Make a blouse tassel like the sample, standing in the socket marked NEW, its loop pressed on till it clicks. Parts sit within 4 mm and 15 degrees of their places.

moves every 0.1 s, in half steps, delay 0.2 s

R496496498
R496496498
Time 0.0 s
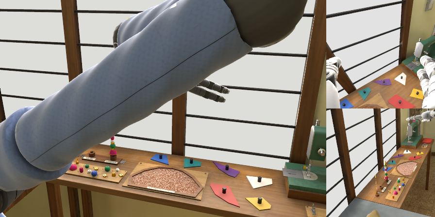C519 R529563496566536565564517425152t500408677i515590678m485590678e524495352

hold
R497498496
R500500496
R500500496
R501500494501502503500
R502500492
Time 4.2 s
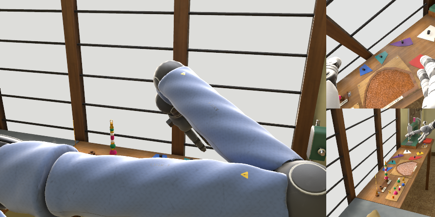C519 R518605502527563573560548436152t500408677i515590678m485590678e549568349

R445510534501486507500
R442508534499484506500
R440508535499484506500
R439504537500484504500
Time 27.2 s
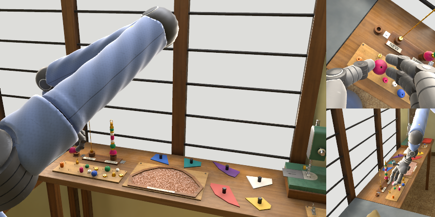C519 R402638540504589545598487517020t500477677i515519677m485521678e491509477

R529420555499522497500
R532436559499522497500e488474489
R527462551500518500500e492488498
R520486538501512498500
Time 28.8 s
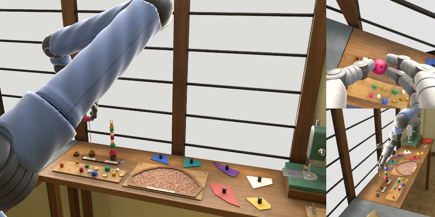C519 R413617564515589542599486494020t500477677i515519677m485521678e487502476

R496508498
R496514498
R498516499
R498518499
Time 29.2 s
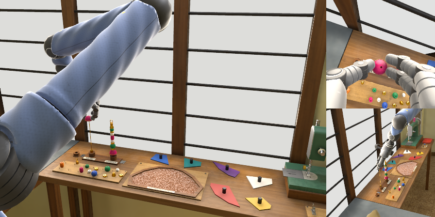C519 R414618565515589542599486494020t500477677i515519677m485521678e486504477

R498528499e499516511
R496542498
R497560496
R498572499
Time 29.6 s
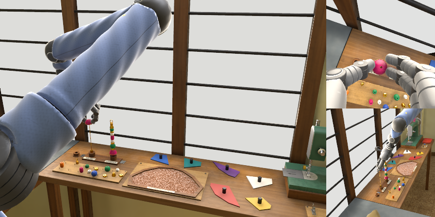C519 R414624566516589542599485494020t500477677i515519677m485521678e486507479

R499580497
R497580496e500548530
R496574498
R496566498
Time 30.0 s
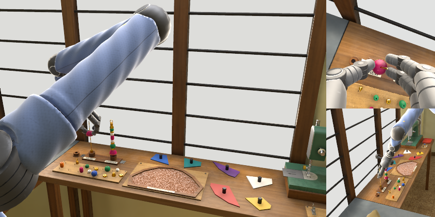C519 R414641565516589542599485494020t500477677i515519677m485521678e486516486

R497548496
R497530496
R498512499
hold
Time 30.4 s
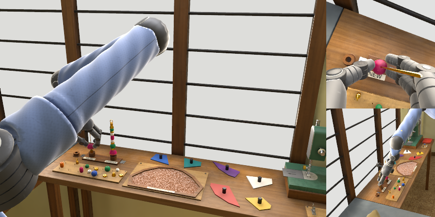C519 R414653565516589542599485494020t500477677i515519677m485521678e486523489

hold
hold
Rt500501499m500498499
Rt500499500m500499500
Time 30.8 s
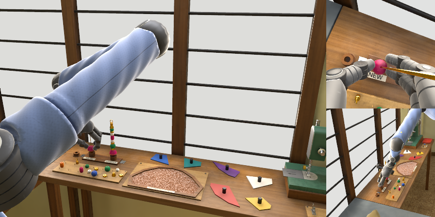C519 R414655565515589543599486495020t500477677i515519677m485521678e486524490

Rt500498500i500502500m500502500
Rt500497500i500503500m500503500
Rt500496500i500505500m500504500
Ri500506500m500505500
R496498498i500505501m500503500
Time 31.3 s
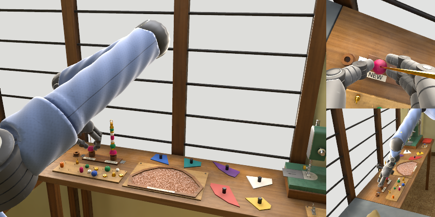C519 R414655565515589543599486494025t500474676i515521677m485524678e486524490

hold
R496494486
R496488466i500501500
R502484442500506500500e509482484
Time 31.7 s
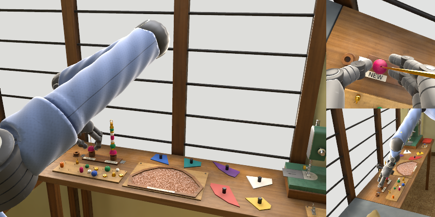C519 R414655565515589543599486494032t500472677i515526678m485527679e486524490

R511480422498516499500
R521480416498524499500
R531484423498532499500
R528490445496530498500
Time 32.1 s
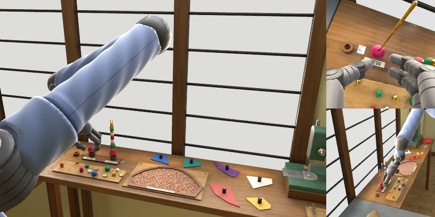C519 R415651551518589541598486487033t500472677i515527678m485527679e487518486

R514494475
R503498495499506497500
hold
hold
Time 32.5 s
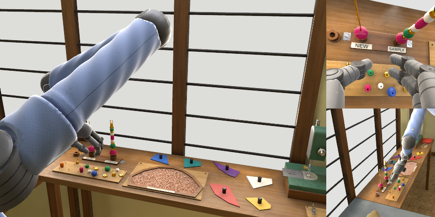C519 R420650542525589537595485472033t500472677i515527678m485527679e486516485

hold
Rt500497501i500503501m500503500
Rt500481505i500518505m500518504
Rt500463506i500541505m500537505
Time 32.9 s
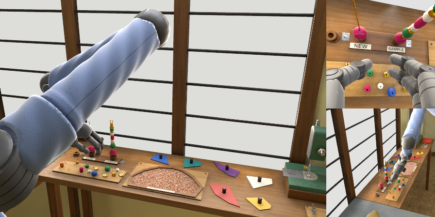C519 R420650542526589537595485471034t500471677i515527678m485528679e486516485

Rt500449501i500548501m500553500
Rt500458496i500543495m500540496
Ri500526494m500526494
Rt500487495
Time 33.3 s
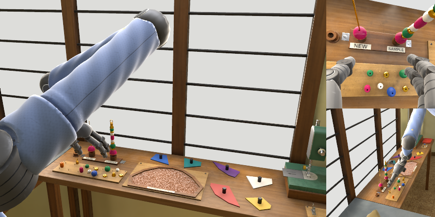C519 R420650542526589537595485471136t500419681i515578682m485579682e486516485

hold
hold
R501500494500502500500t500508500i500492500m500492500
R506502489500506500500t500513500i500488500m500488500
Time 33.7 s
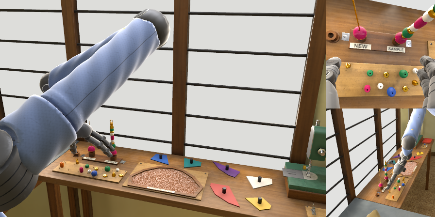C519 R420650542526589537595485471152t500407676i515590678m485590678e486516485

R508502486498508499500t500512500i500489500m500489500
R508502486498510499500t500509500i500489500m500490500e497498501
R508502486500510500500t500507500i500489500m500489500e491490500
R508502486500510500500t500506500i500489500m500489500e488484498
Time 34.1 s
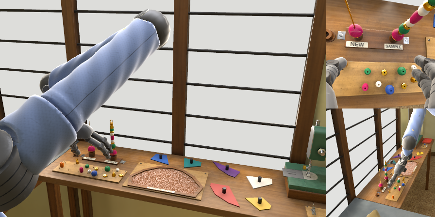C519 R422651540528589535593484466131t500422677i515575678m485575679e485516486

R510502485498510499500t500506500i500489500m500489500e485482498
R514504483498512499500t500507500i500489500m500489500e488482498
R512504482500514500500t500508500i500489500m500489500
R512506482501514498500t500509500i500489500m500489500
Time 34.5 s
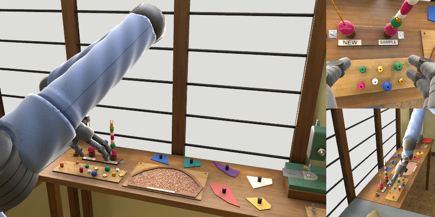C519 R425652537531590532590484459108t500430677i515561678m485561678e482511485

R512504482499512497500t500509499i500488499m500489499
R512504482498512499500t500509499i500488494m500489494
R512504482498512499500t500509500i500488488m500488489
R512504482498512499500t500509501i500488484m500487484
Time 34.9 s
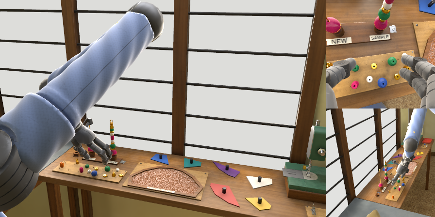C519 R429654533534589529585484450082t500441676i515546676m485547676e481511486

R512504482500514500500t500511495i500489488m500489488
R512506482500514500500t500512490i500490494m500490493
R515506481498512499500t500511486i500490498m500491498
R514504483499512497500t500513487i500489500m500489500
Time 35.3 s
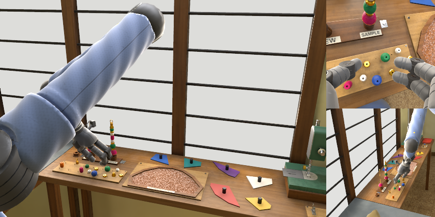C519 R432655529537590525580484442053t500456672i515531661m485531661e482512486

R512504482499512497500t500510492i500495500m500495500
R511504481498512499500t500507497i500496500m500495500e500502500
R511504483500512500500t500505499e496492498
R509502487500510500500t500505500e490486497
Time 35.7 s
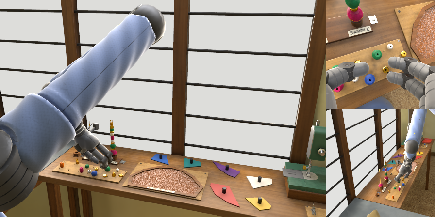C519 R435657525540589521574482435030t500469659i515522660m485522660e482513486

R507502488498508499500t500508500e488484498
R506500489500508500500t500505499i500497499m500497499e488486498
R506500489500508500500t500503500i500499500m500500499e496492498
R506500489500506500500t500503499i500497499m500497499
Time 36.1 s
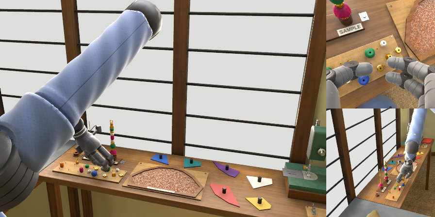C519 R438658523541589518570482430021t500477659i515520660m485520660e479509485

Rt500501500i500501500m500501500
hold
hold
R497512501498502499500
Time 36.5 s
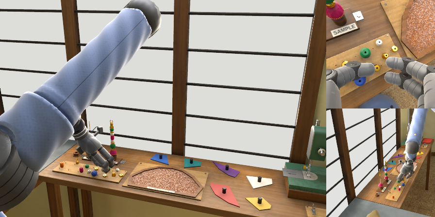C519 R439658521541589517568482429018t500478658i515519660m485519659e479508485

R496526503
R496534503
R497530501
R498524499
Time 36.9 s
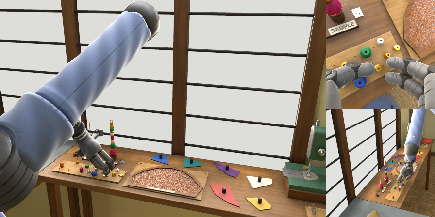C519 R438663522542589516567481428019t500478658i515520660m485520660e478512488

R498516499
hold
Rm500500501
Rt500500501
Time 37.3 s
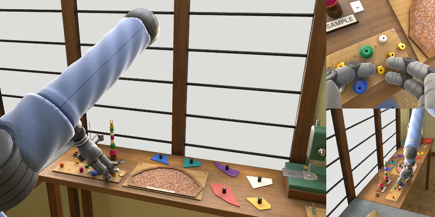C519 R439667522542589516567482428019t500479658i515520660m485520659e478515490

hold
Rt500504501i500496500m500497501
Ri500495500m500496500
R496498498t500504500m500495500
Rt500504500i500495500
Ri500495500m500496501
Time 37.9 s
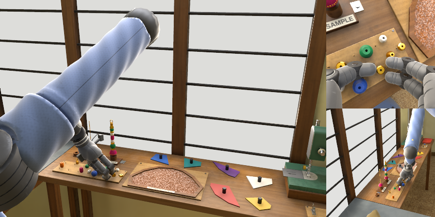C519 R439667522542589516567482428013t500482659i515516660m485518660e478515490

Rt500503500i500495500m500496501
Rt500499499i500495500m500501500
R498500499t500499499i500495500m500501500
Rt500502498i500500499m500498499
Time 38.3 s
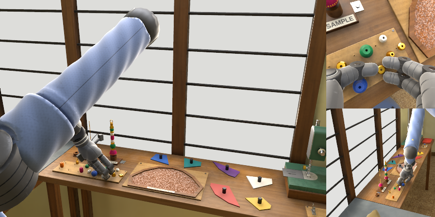C519 R438667522542589516567481428006t500485659i515511660m485516660e478515490

Rt500504499i500500499m500496500
Rt500504499m500496500
hold
Rm500496499
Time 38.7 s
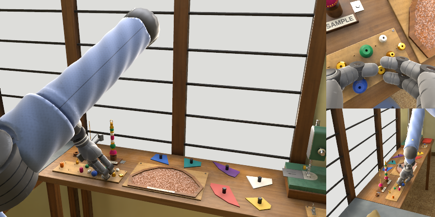C519 R438667522542589516567482428005t500485659i515509659m485516660e478515490

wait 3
R498496499
R498480499501496498500
R497460501501490498500
R490434510502482501500t500502499i500501500e514454462
R483418523500472500500m500496498e514442453
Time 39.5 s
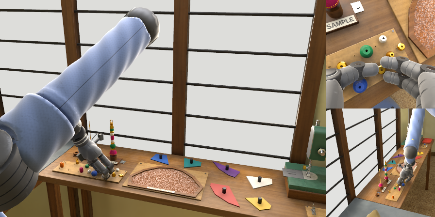C519 R439665522542589517569481430004t500485659i515509659m485516661e478512488

R477414538500466500500e514448453
R470418550500464500500
R467422560500466500500i500499500
R463428564500466500500
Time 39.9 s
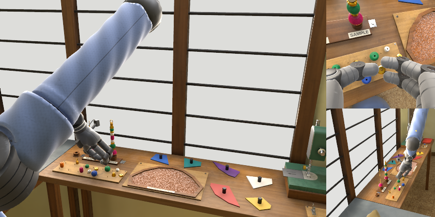C519 R435650527538589525580482443005t500485659i515509659m485516661e480503481

R461432567500466500500t500503499m500495498
R460434569502466501500t500503498e504480480
R459438571502466501500i500499500
R458442573503466499500t500503498
